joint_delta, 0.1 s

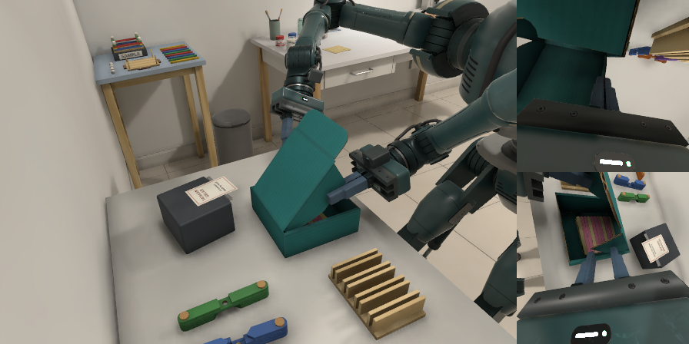R joints 109 53 -112 109 -77 34 -49, 517 -117 115, 40 60 -69, 87 -2 48, 28. L joints 113 8 -133 120 22 -89 135, 518 45 106, 97 1 -23, -1 100 2, 1. Torso joints 278. Base. Camera 789 480 494, -25 -80 -55, -93 35 -7

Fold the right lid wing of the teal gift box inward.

R488516519496530507423515 L478499494499469476494499 B500500500
